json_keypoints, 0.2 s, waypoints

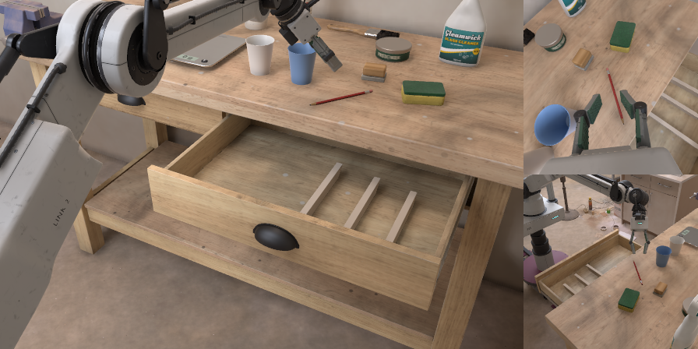R 1035 -23 259, 44 -45 -78, -72 -70 0, 37. Base. Camera -65 -432 763, 72 39 -58, 47 -88 -1
{"arm": {"points": [982.3, 30.9, 352.5, 1055.7, -3.0, 259.3, 1014.6, -43.1, 259.2]}, "base": [0.0, 0.0, 0.000]}

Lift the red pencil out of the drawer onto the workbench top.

{"done": true}
